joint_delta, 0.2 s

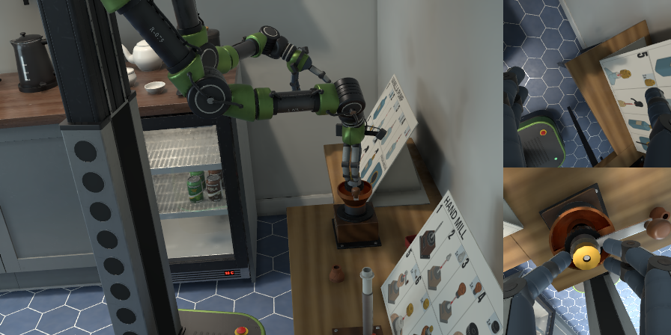R joints -23 22 62 30 -69 113, 562 23 192, -2 -12 -99, -13 -98 12, 35, tips 0 -26 145, 12 25 147, -12 26 146. L joints 64 -1 91 59 -73 79, 394 571 228, 38 18 -91, 88 -37 30, 126, tips 0 75 145, 12 -74 147, -12 -74 147. Torso joints 843. Base. Camera 669 -1432 974, -23 86 -45, 97 20 -10

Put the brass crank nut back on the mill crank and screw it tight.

R507558407533325158501t500499500i500500500m500501500 B500500500
